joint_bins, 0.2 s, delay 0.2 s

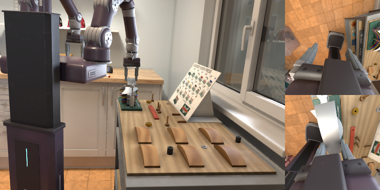R joints 8 20 29 108 -2 23 -33, 395 -241 181, 0 -2 -100, 45 -89 2, 50. L joints -10 8 22 109 0 42 10, 392 130 290, 0 0 -100, 0 -100 0, 94. Torso joints 851. Base. Camera -1035 -738 455, 93 27 -24, 30 -95 6

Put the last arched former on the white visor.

128 134 131 125 128 121 128 107 128 128 128 128 128 128 128 255 128 128 128 128
